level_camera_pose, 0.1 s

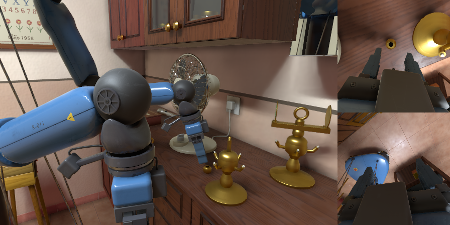R -41 275 274, 8 99 -6, 15 -7 -99, 94. L 112 322 678, 29 96 -3, -6 -1 -100, 54. Base. Camera 389, 0 25 97, 100 0 0
R490569319508599494515493401094 L528580419529596497494499400054 B500500500

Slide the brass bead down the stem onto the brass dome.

L531584422534594500499500400054
